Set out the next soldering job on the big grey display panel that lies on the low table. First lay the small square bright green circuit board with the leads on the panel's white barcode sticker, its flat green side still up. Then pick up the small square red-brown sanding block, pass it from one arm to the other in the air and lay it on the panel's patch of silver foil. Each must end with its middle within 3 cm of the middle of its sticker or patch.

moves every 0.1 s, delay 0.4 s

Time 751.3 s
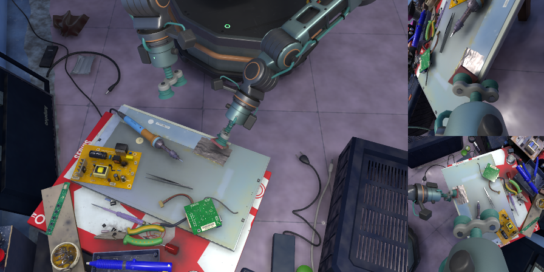C557 R485647374521591465449480416040e427591446 L511703379450568447512566574040e595639451

L503495503
L506490506
L511483512501499498500
L517476517501499495500
L521467521502499492500
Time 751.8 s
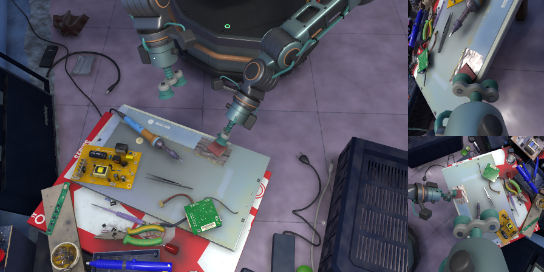C557 R485647374521591465449480416040e427591446 L512702380451570448513565575040e595638451

L526460524504498489500
L526459525504497487500
L523463523504497488500
L518471518503498490500
L513480513503499492500
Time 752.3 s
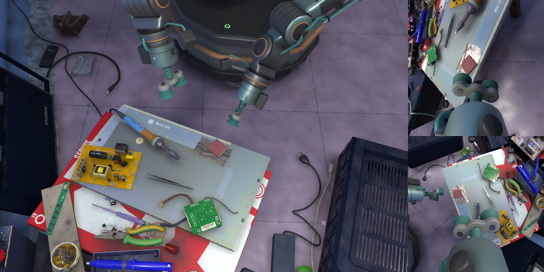C557 R485647374521591465450480416040e427591446 L520690388458575449517562576040e603627451

L507489507
hold
hold
hold
hold
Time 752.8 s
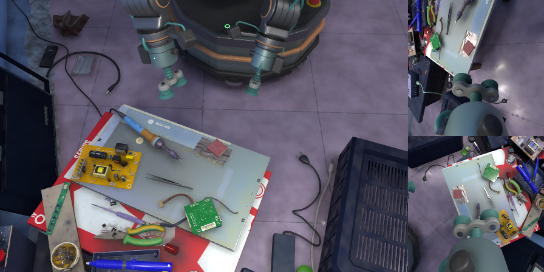C557 R485647374521591465449480416040e427591446 L530674398473583452525554580040e606607455

hold
hold
hold
hold
hold
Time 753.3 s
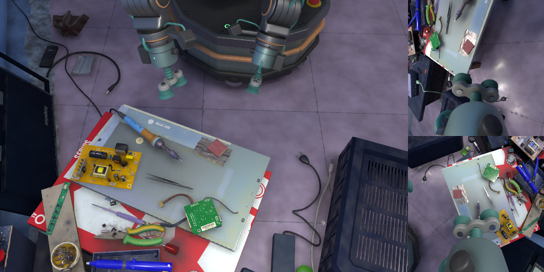C557 R485647374521591465450480416040e427591446 L530674398474584452525554580040e606607455

hold
hold
hold
hold
hold
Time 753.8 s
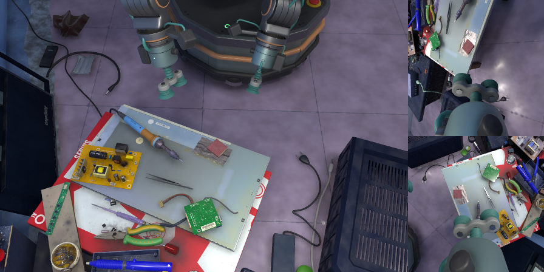C557 R485647374521591465450480416040e427591446 L530674398474584452525554580040e606607455

done
